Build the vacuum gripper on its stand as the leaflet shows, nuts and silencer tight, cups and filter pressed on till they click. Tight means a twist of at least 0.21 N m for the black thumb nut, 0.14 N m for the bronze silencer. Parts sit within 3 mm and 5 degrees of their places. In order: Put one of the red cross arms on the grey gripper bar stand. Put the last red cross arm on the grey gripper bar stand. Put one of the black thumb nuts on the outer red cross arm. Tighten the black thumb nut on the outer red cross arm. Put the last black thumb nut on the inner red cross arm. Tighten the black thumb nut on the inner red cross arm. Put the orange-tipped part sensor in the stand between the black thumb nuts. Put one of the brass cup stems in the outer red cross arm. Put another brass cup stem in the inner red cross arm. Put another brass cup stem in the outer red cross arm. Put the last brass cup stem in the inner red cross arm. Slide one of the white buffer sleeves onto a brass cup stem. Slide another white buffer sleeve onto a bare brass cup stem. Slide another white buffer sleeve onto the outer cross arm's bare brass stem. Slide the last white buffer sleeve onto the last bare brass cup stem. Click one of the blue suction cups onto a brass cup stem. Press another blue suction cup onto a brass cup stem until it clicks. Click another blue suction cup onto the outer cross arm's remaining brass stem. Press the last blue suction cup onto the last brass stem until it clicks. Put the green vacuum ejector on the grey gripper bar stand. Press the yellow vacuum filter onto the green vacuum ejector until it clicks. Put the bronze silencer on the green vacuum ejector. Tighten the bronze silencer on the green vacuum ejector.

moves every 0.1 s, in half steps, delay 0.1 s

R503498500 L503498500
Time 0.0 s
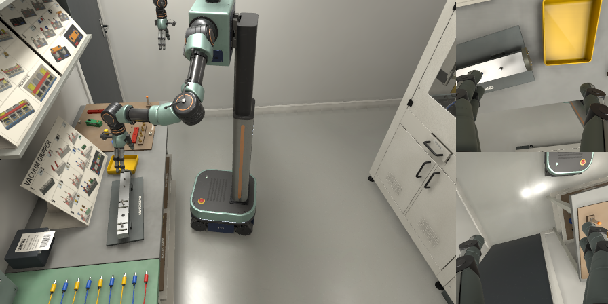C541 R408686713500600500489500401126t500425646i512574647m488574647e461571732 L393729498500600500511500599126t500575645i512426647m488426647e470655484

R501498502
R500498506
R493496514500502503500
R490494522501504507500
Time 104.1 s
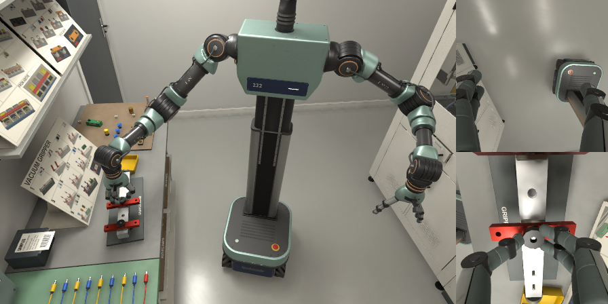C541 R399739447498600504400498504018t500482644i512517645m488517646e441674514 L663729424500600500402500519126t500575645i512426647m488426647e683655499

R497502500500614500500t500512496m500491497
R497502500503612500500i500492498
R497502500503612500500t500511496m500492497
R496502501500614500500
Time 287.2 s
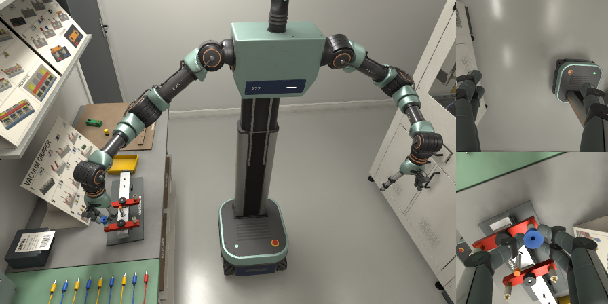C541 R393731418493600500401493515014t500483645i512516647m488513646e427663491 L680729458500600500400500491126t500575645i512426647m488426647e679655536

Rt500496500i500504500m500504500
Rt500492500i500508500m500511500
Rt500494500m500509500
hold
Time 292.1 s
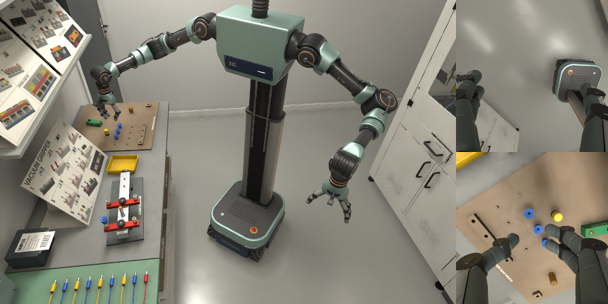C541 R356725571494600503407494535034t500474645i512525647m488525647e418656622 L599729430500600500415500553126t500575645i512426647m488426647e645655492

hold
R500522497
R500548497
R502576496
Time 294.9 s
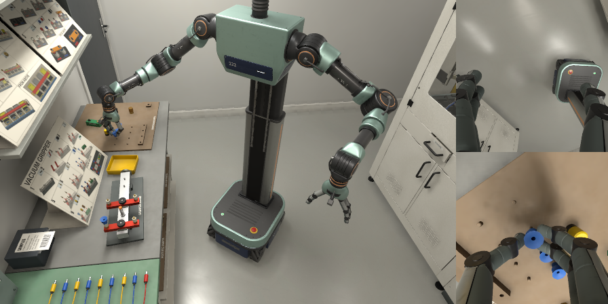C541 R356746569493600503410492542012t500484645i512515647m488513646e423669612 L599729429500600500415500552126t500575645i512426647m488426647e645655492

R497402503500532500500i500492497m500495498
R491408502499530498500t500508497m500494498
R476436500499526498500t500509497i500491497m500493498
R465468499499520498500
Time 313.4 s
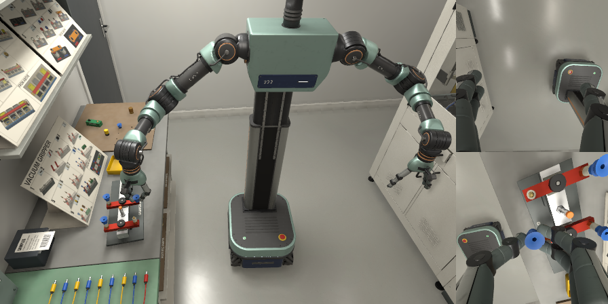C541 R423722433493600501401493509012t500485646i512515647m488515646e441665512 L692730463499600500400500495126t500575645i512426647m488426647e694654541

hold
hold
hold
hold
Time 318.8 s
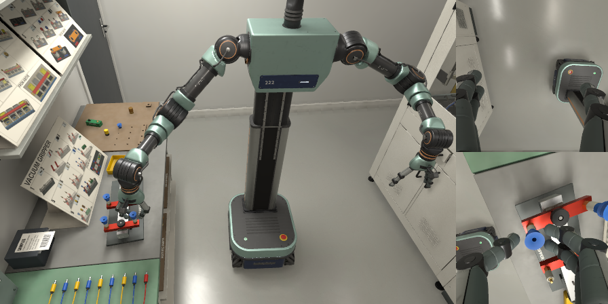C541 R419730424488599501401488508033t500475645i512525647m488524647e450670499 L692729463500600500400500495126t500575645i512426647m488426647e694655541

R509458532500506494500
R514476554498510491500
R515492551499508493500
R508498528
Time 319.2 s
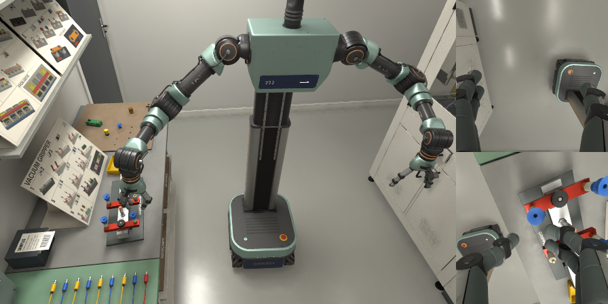C541 R421725433492600501401492513034t500474646i512525647m488525647e442666509 L692729464500600500400500495126t500575645i512426647m488426647e694654541

hold
hold
hold
hold
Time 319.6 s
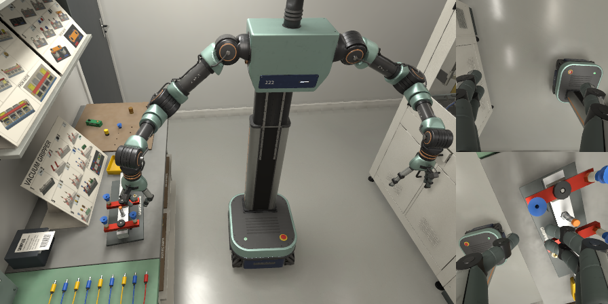C541 R422726432493600502401493514034t500474646i512525647m488525647e442666510 L692729463500600500400500495126t500575645i512426647m488426647e694655541

hold
R498496504
hold
R500498503
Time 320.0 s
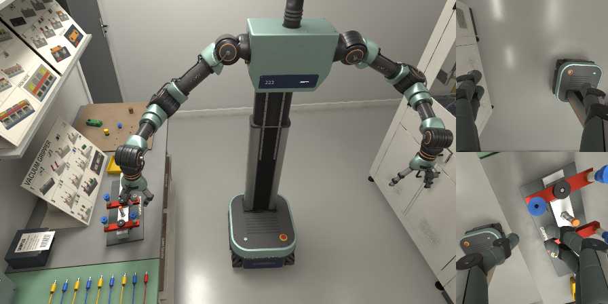C541 R421725433493600501401493514034t500474646i512525647m488525647e442666510 L692729464500600500400500495126t500575645i512426647m488426647e694655541

hold
hold
B500500499
B498498493
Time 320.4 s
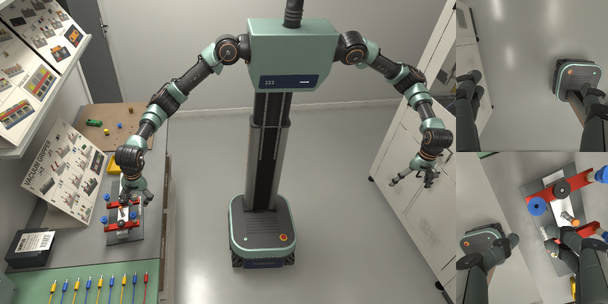C541 R421725433493600501401493514034t500474646i512525647m488525647e442666510 L692729463500600500400500495126t500575645i512426647m488426647e694655541

B494494482
B490489470
B487486459
B484483448
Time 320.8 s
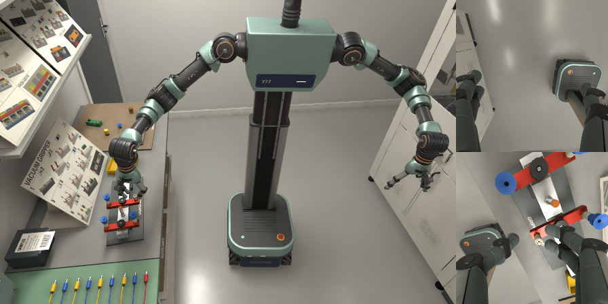C541 R409725448493600502403492522034t500474646i512525647m488525647e435666524 L681729456500600500400500503126t500575645i512426647m488426647e689654534

B481480438
B479478433
B476476426
B475475424
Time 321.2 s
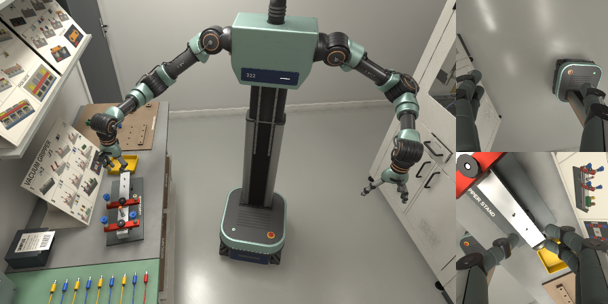C541 R381725489494600503409493540034t500474646i512525647m488525647e423666558 L650729444500600500403500523126t500575645i512426647m488426647e674654518

B474474420
B475475422
B476476423
B477477428
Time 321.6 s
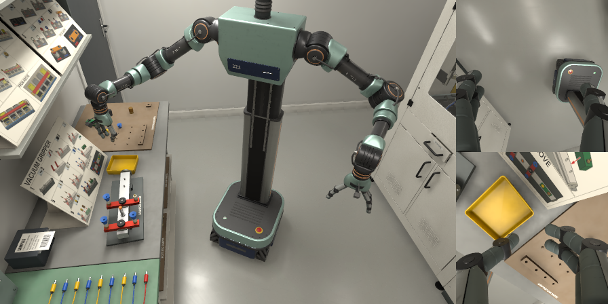C541 R361726543495600505421493560034t500474646i512525647m488525647e417666601 L612729437500600500410500544126t500575645i512426647m488426647e652655504

B479479435
B482482444
B486485454
B489488465
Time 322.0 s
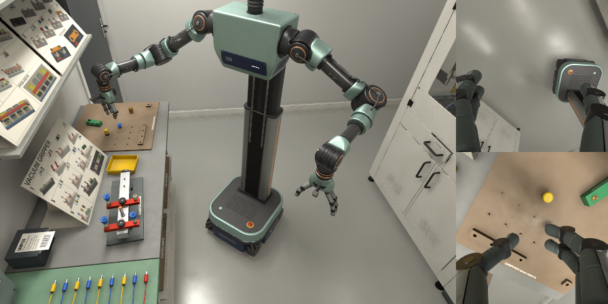C541 R354725589496600505433493574034t500474646i512525647m488525647e419666632 L582729439500600500420500560126t500575645i512426647m488426647e635655497

B493492477
B497497489
hold
hold
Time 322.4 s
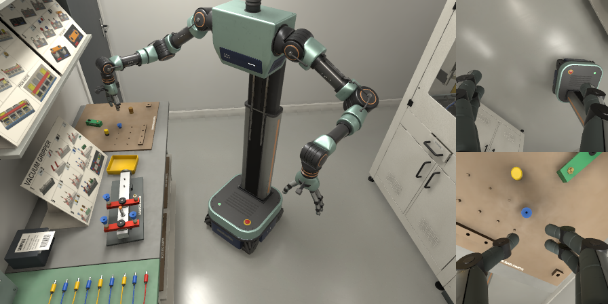C541 R354725596496600506435493576034t500474646i512525647m488525647e421666640 L577729439500600500422500563126t500575645i512426647m488426647e630655496

hold
hold
hold
hold
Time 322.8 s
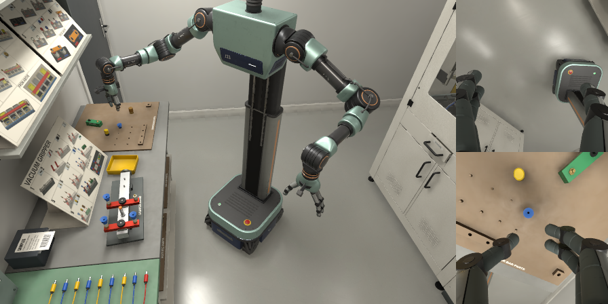C541 R354725596496600506435493576034t500474646i512525647m488525647e421666640 L577729439500600500422500562126t500575645i512426647m488426647e631655496

hold
hold
R500520494
R498546491
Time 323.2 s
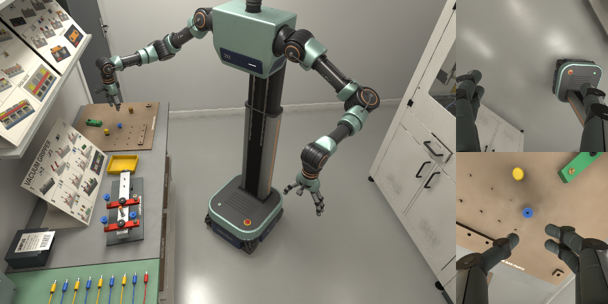C541 R354727595496600506435493576034t500474646i512525647m488525647e421667639 L577729439500600500422500562126t500575645i512426647m488426647e631655496

R498574494
R497590497
R500582497
R502562499
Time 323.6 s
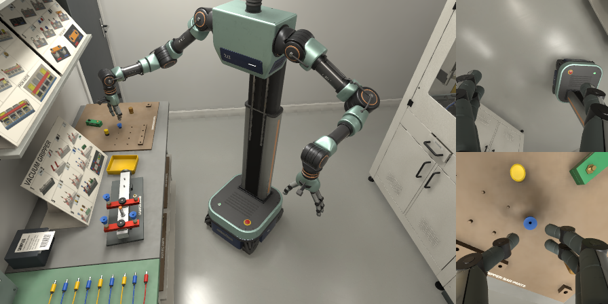C541 R354744594496600506435493576034t500474646i512525647m488525647e424673630 L577729439500600500422500562126t500575645i512426647m488426647e631655496

R501532502
hold
hold
hold
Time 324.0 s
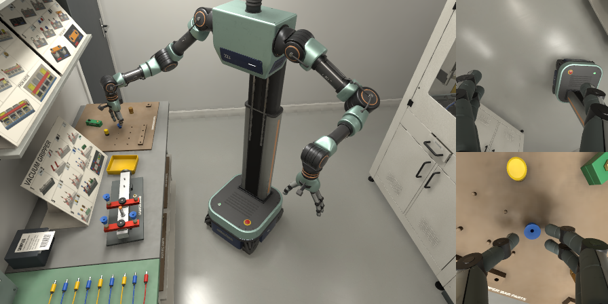C541 R354748594496600506435493576034t500474646i512525647m488525647e425675628 L577729439500600500422500562126t500575645i512426647m488426647e631655496

hold
hold
R500498500
hold
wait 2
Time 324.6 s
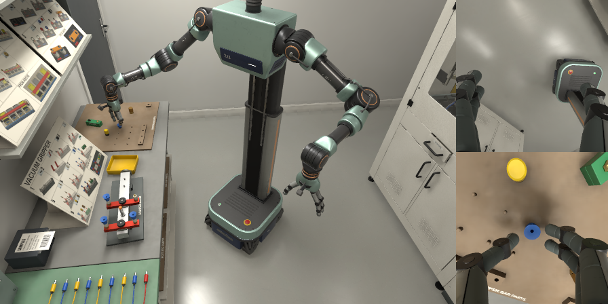C541 R353748594496600506435493576034t500474646i512525647m488525647e425675628 L577729439500600500422500562126t500575645i512426647m488426647e631655496

R500520503498500501500
R501540504t500504500i500496500m500496500
R503534503t500505500i500495500m500495500
R500516500t500505500i500495500m500495500
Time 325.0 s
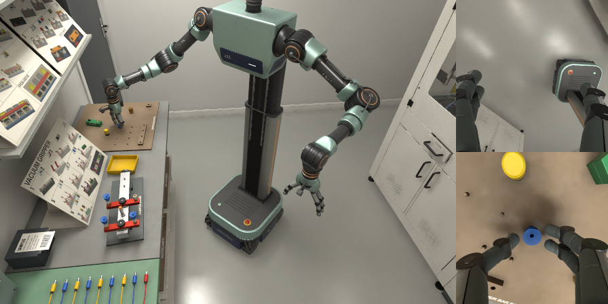C541 R353755594495600505435493576027t500477645i512522647m488521647e425676625 L577729439500600500422500562126t500575645i512426647m488426647e631655496

Rt500505500i500495500m500495500
Rt500505500i500495500m500495500
Rt500505500i500495500m500495500
Rt500505500i500495500m500495500
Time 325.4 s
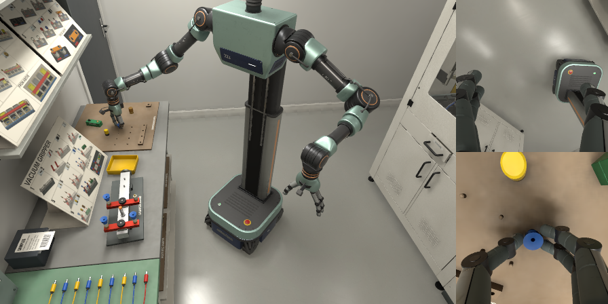C541 R353755594495600505435493576017t500482645i512517647m488517647e425676625 L577729439500600500422500562126t500575645i512426647m488426647e631655496

Rt500505500i500495500m500495500
Rt500500499i500495500m500499500
Rt500503499i500498499m500498499
Rt500507497i500496498m500495498
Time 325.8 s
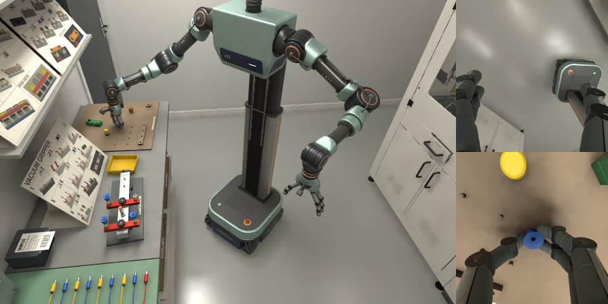C541 R353755594495600505435493576015t500483646i512514647m488515647e425676625 L577729439500600500422500562126t500575645i512426647m488426647e631655496

R503494503t500509497
R501468502i500496498
R501436502500502500500i500495498m500495498
R501408502i500494498
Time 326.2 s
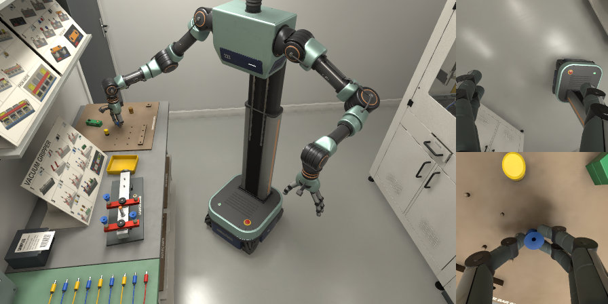C541 R353748594495600505436493576013t500485645i512515647m488515647e425675628 L577729438500600500422500562126t500575645i512426647m488426647e631655496

R500392500500502500500m500494498
R491388489500504500500t500509497i500493498
R480400477m500493497
R467436462500504497500t500510496i500492497
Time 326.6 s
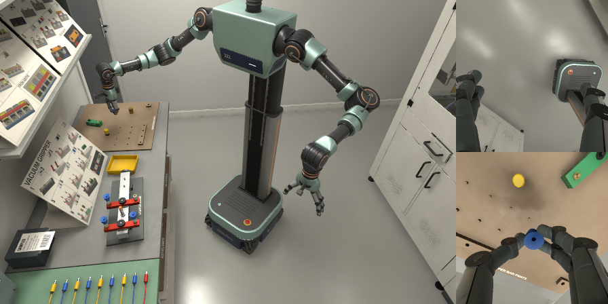C541 R351726591494600505437492577012t500485645i512515647m488514646e420668633 L577729439500600500422500562126t500575645i512426647m488426647e631655496

R461474454
R473494465m500493498
hold
hold
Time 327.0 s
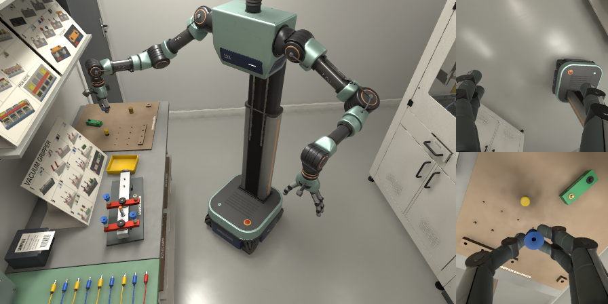C541 R345723584496600506438493578012t500485645i512515646m488514646e417667621 L577729438500600500422500562126t500575645i512426647m488426647e631655496

hold
hold
hold
hold
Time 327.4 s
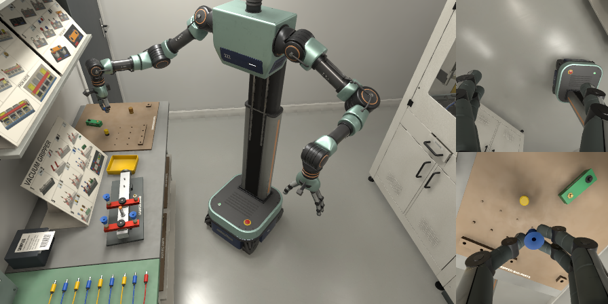C541 R346723585496600506438493578012t500485645i512515646m488514646e417667621 L577729439500600500422500562126t500575645i512426647m488426647e631655496

R502500499
R503498500
hold
hold
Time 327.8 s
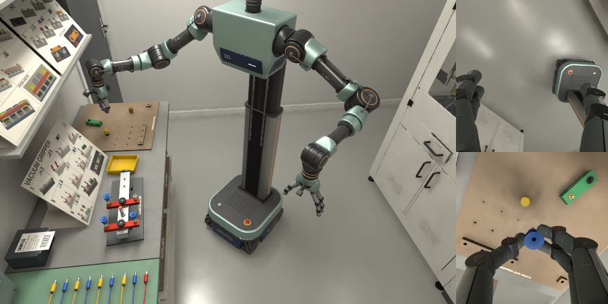C541 R346723585496600506438493578012t500485645i512515646m488514646e417667621 L577729439500600500422500562126t500575645i512426647m488426647e631655496

hold
B501501503
B502505512
B504511526
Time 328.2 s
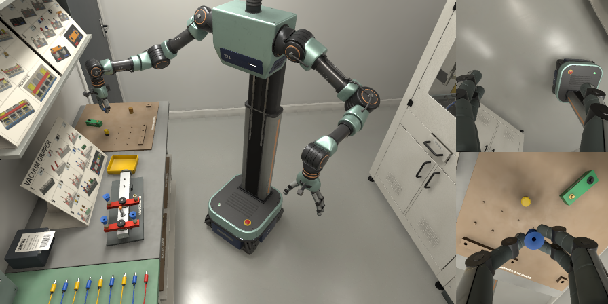C541 R346723579496600505436493577012t500485645i512515646m488514646e417667619 L581729439500600500420500561126t500575645i512426647m488426647e632655496

B505517539
B507522551
B508526560
B509530568
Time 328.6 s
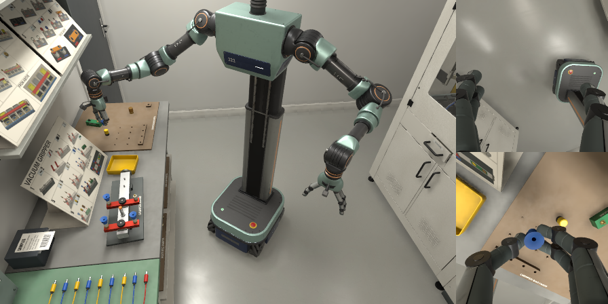C541 R355723546495600505427493567012t500485645i512515646m488514646e420667594 L606729438500600500413500549126t500575645i512426647m488426647e650655503

B510532574
B510532575
B510532574
B509531573
